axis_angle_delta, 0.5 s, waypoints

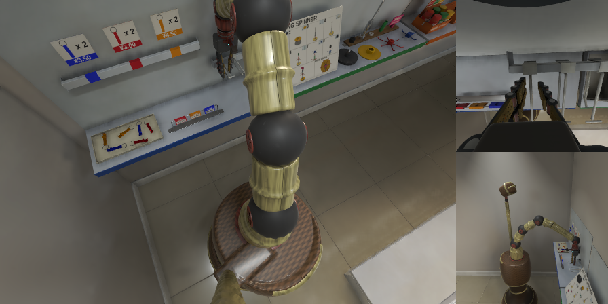R 643 -309 145, 1 0 -100, -20 -98 0, 28. Base. Camera 28 149 826, 35 -27 -89, -61 -79 0

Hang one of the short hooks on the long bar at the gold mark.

position: 0.1 0.0 0.0; rotation: 0.12 0.16 -0.98 0.5; gripper: 0.0
